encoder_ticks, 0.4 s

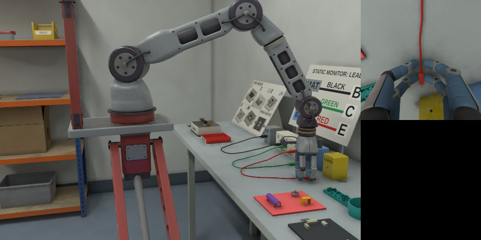R joints 110 63 87 -1 29 -88, -28 -579 15, -1 0 -100, 93 -36 -1, 10, tips 18 -13 147, 18 13 146, -18 14 146, -18 -13 146. Torso joints 559. Base. Camera -1064 131 467, 95 -24 -20, -24 -97 -2
3299,2769,3042,2039,2378,1045,10,18,-13,147,18,13,146,-18,14,146,-18,-13,146,559,0,0,2048

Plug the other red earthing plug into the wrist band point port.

3299,2770,3043,2042,2376,1043,0,19,-5,147,18,7,147,-18,15,146,-18,-14,147,559,0,0,2048
